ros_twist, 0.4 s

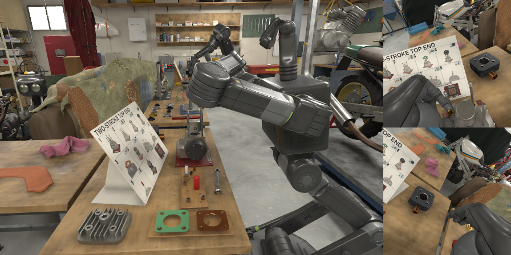R 366 -372 378, 0 0 -100, 100 0 0, 96, tips 15 -12 123, 21 106 124, 4 106 125, -13 107 122, -28 104 102. L 364 -72 268, 6 -36 -93, -99 -11 -2, 0, tips 16 -36 124, 16 -59 125, 6 -44 65, -10 -42 57, -22 -41 52. Base. Camera 370 893 499, 4 -94 -33, -100 -4 -2

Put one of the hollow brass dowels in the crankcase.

right_twist: {linear: {x: 0.000, y: 0.000, z: 0.000}, angular: {x: 0.00, y: 0.00, z: 0.00}}
right_gripper: {position: 0.096}
right_thumb: {thumb_x: 0.000, thumb_y: 0.000, thumb_z: 0.000}
right_index: {index_x: 0.000, index_y: 0.000, index_z: 0.000}
right_middle: {middle_x: 0.000, middle_y: 0.000, middle_z: 0.000}
right_ring: {ring_x: 0.000, ring_y: 0.000, ring_z: 0.000}
right_little: {little_x: 0.000, little_y: 0.000, little_z: 0.000}
left_twist: {linear: {x: -0.001, y: -0.002, z: -0.019}, angular: {x: 0.00, y: 0.00, z: 0.00}}
left_gripper: {position: 0.000}
left_thumb: {thumb_x: 0.000, thumb_y: 0.000, thumb_z: 0.000}
left_index: {index_x: 0.000, index_y: 0.000, index_z: 0.000}
left_middle: {middle_x: 0.000, middle_y: 0.000, middle_z: 0.000}
left_ring: {ring_x: 0.000, ring_y: 0.000, ring_z: 0.000}
left_little: {little_x: 0.000, little_y: 0.000, little_z: 0.000}
cmd_vel: {linear: {x: 0.000, y: 0.000}, angular: {z: 0.000}}
